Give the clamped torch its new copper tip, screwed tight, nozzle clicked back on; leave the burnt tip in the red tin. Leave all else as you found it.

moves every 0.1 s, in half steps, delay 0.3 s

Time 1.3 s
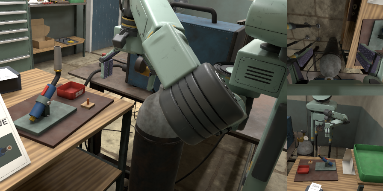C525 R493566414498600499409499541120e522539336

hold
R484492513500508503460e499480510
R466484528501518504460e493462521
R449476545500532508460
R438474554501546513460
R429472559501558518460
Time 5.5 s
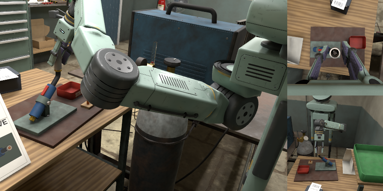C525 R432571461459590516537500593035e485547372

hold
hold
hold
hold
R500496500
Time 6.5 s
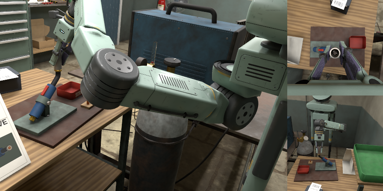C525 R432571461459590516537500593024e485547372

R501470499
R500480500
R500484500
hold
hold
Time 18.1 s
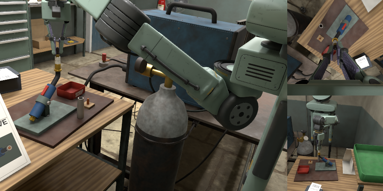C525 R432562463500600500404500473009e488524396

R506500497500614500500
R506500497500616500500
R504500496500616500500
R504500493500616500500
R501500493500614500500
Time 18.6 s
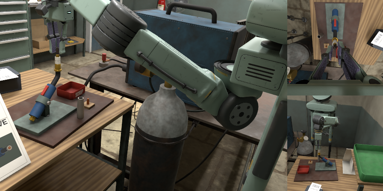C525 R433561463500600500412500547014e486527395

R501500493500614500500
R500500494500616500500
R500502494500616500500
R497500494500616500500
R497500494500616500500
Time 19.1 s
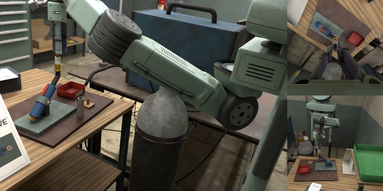C525 R434561461500600500495500600014e484532393

R496500496500616500500
R494502497499614501500
R493500499499614501500e499500504
R493500499500614500500
R494498500500614500500
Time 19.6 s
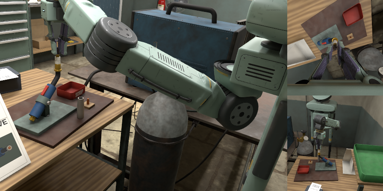C525 R433561460500600501583500556014e482536393

R494502503500614500500
R494500503500616500500e501494507
R496500504500616500500e506486506
R496498504500616500500
R497500508500614500500
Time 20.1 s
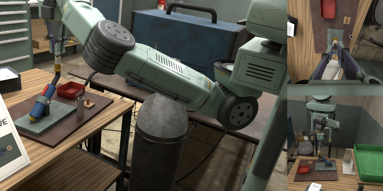C525 R432562460500600500591500459014e481538394

R499502507500616500500
R500500506499614501500e503492503
R501500504500616500500
R503498506500614500500
R503502506500608500500
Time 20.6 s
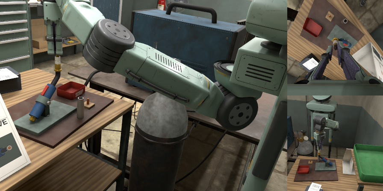C525 R431562461501600500513500401014e481538396

R501500504500572500500
hold
hold
hold
R501500499500494500493
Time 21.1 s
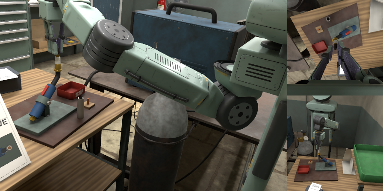C525 R431562463500600500428500431014e481538397

R501500499500486500500
R500500497500472500500
R500500497500454500500
R500500497500424500500
R499500496500398500497
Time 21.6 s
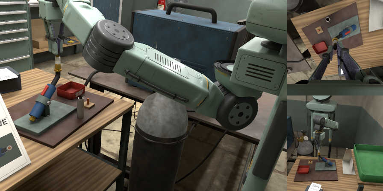C525 R431562462500600500432500426009e481538397

R500498494500382500500
R501498493500378500500
R503498494500380500500e511478489
R504498493500380500500
R506498494500378500500
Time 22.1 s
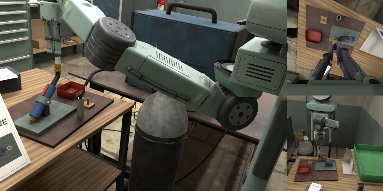C525 R431562461500600500495500400009e482536396

R507498496499378499500
R508498497499380499500
R508498497500380500500
R508498500500382500500
R508496500500382500500
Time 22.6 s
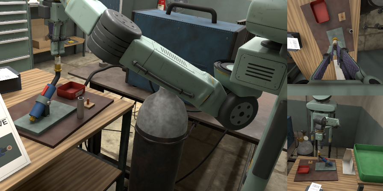C525 R432562460500600500585500448008e484531393

R508496503500378500500e506490500
R508496503500380500500e504494501
R507496504501380499500e500502500
R506496506501378499500e500500503
R504496507500382500500e503494506
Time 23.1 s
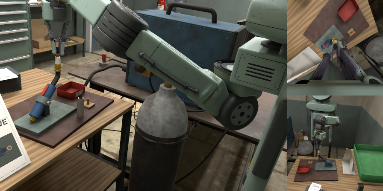C525 R433561460499600500586501550008e487527392

R504496507500380500500e499500507
R501496507500380500500e499498507
R501496507501378499500e497500508
R499494507500380500500e500500508
R497494506500380500500
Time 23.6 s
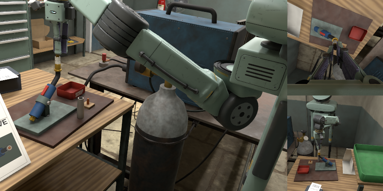C525 R434561461499600500498500600008e487526393

R496494504500380500500e497502508
R497494503500380500500
R496494501500382500500
R496494501501388501500
R497494500500428500500
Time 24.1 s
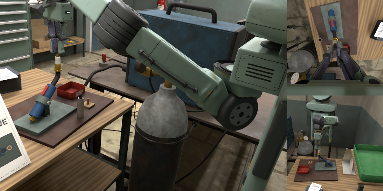C525 R433561463500600500411500545008e487526395

R500494500500468500500
hold
hold
R501496501500508500506
R503500500500520500500
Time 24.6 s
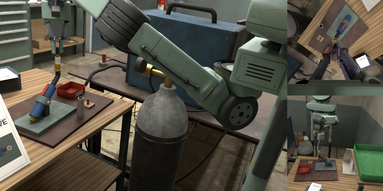C525 R432561463500600500404500472008e488524396

R506502500500554500500
R504504499500590500500
R504502499500610500500
R506502497500614500500
R506500497500616500500
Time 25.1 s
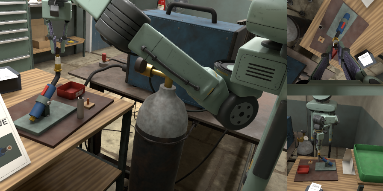C525 R433561463500600500401500490015e488524396

R504500496500618500500e487526496
R503500494500616500500
R501502493500614500500
R501500493499614501500
R500500494499616501500
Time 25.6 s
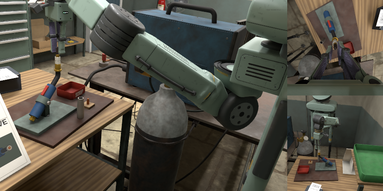C525 R434561462500600500438500579015e485530394

R500500494500618500500
R497500494500616500500
R496500496500614500500
R496500496500616500500
R494500497500616500500e497504503
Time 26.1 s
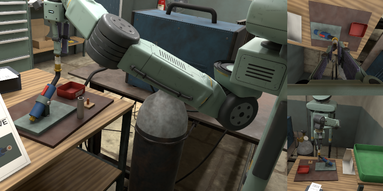C525 R434561461500600500535500594015e483534393

R494500497500616500500e501496501
R493500499499616501500
R494500500500616500500
R494500503500616500500e500498506
R494500503500618500500e503490506
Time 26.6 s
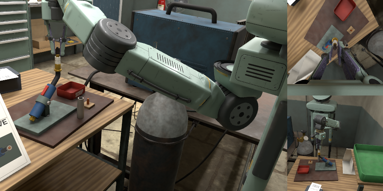C525 R433561460500600500598500520015e482536393

R496500504500616500500
R496500507500616500500
R496502507500614500500
R499500504500616500500e501492504
R500500506500616500500
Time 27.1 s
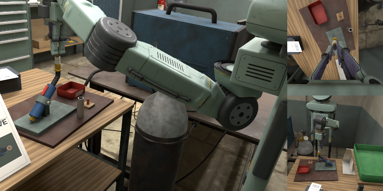C525 R431561460500600500567500425015e482536395

R501498504501616501500
R501500507500616500500
R503500506500608500500
R504500504500570500500
hold
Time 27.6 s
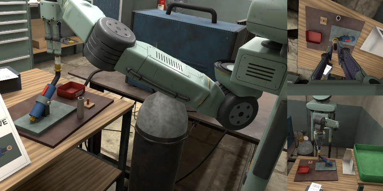C525 R431561462500600500472500404015e481537396

R500500500500506500500
hold
hold
R499500499500492500493
R499500499500484500500
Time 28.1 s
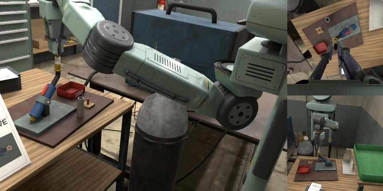C525 R432561462500600500427500431015e481538397

R499500499500472500500
R499500499500456500500
R500500497500424500497
R499498496500396500500
R500498494500384500500
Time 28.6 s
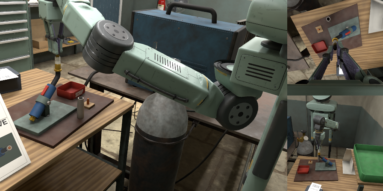C525 R431561462500600500435500424009e481538397

R500498494500382500500
R503498494500380500500
R503498494500378500500
R506498494499380499500
R506498494499378499500e513476493
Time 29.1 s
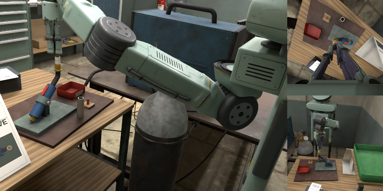C525 R431561461500600500516500401009e482536395

R507498496500378500500e514474491
R508496497500378500500
R508496500500380500500
R508496500499380499500
R507496501500380500500
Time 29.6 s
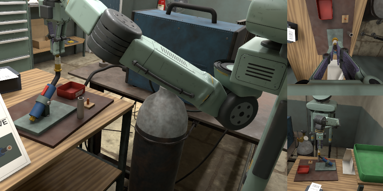C525 R432561460500600500598500478009e485530393

R508496503500378500500e504494499
R507496504500378500500
R506496506501380499500e497504503
R506496506501380499500e499500504
R504496507500380500500e500498506
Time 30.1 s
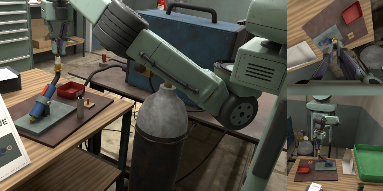C525 R433561460499600500574500567009e487526392

R501496507500380500500e499500507
R501494507500380500500
R500494506501380499500e497502508
R499494507500380500500
R497494506500380500500e500496511
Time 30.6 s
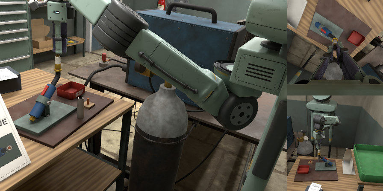C525 R434561462500600500466500594009e487526394

R496494504500376500500e497506506
R496494501500380500500
R496494501500388500500
R499494501501430501500
R501494501501472501500
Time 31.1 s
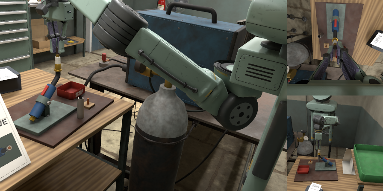C525 R433561463500600500403500526009e487526395

R501494501
hold
R501494501500502500506
R501496501500508500500
R501502501500520500500
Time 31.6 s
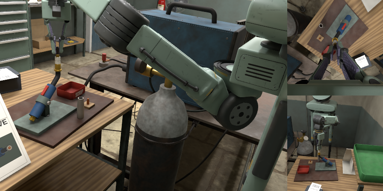C525 R432561463500600500404500472009e488525396

R503506500500556500500
R504504499500590500500
R506502497500610500500
R506500497500614500500
R506500497500618500500
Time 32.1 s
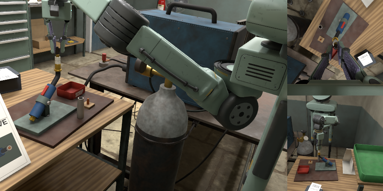C525 R432561463500600500401500490015e487525396

R504500496499614501500
R503500494499616501500
R503500494500614500500
R501500493499614499500
R500502494500614500500
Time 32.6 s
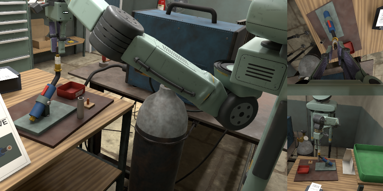C525 R434561462500600500438499578015e485530394

R500500494500614500500
R497500494500616500500
R496500496500614500500
R496500496500616500500
R494500497500614500500e501502499
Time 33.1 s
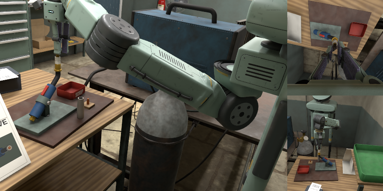C525 R434561461500600500535500594015e483535393

R494500497500616500500
R493500499499616501500
R493500501500616500500e500498506
R494500503500618500500e504490504
R496498501500614500500
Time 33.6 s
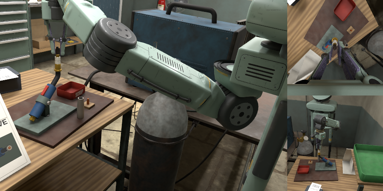C525 R433561460500600500598500520015e482536393

R496500504500614500500
R494502506500616500500
R497502506500616500500e501494504
R500500506500616500500
R500498506500618500500
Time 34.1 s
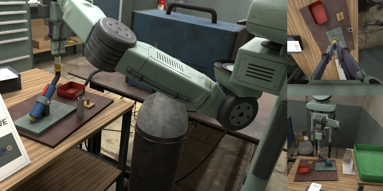C525 R431561460500600500568500426015e482537395

R500500506500614500500
R501500507500614500500
R503500506501606501500
R501500504500572500500
R500500500500530500500
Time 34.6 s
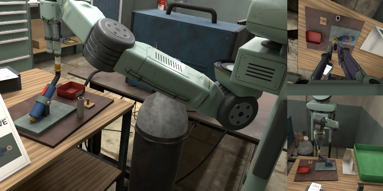C525 R431561462500600500471500404015e481537397

hold
hold
R500500500500492500493
R500500500500484500500
R499500499500470500500
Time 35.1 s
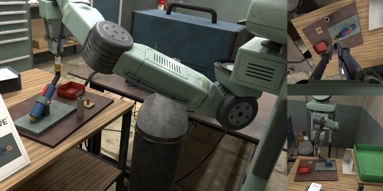C525 R431561462500600500427500431015e480539397

R500500497500454500500
R500500497500426500497
R500500494500398500500
R500500494500384500500
R501498493500380500500
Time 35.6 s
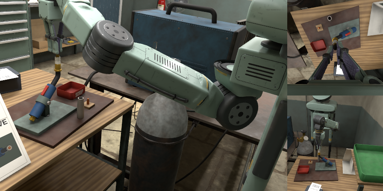C525 R431561462500600500443500418009e481538397

R503498494500380500500
R504498493500380500500
R506498494501380499500
R507498496500380500500
R507498496500378500500
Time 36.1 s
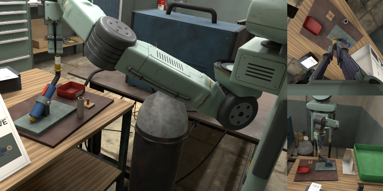C525 R431561461500600500537500407009e482535395

R508498497500378500500e514474494
R508498500501378499500e516472496
R508498500501378499500
R508496503500378500500
R508496503499380499500
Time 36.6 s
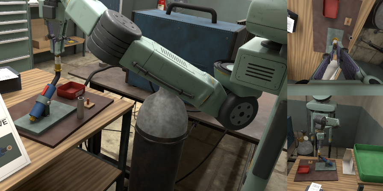C525 R432561460500600500599500488009e485531393

R507496504500378500500e501496501
R506496506500380500500e499500501
R504496507501382499500e496506504
R504496507501378499500e500498506
R501496507500378500500e501498507
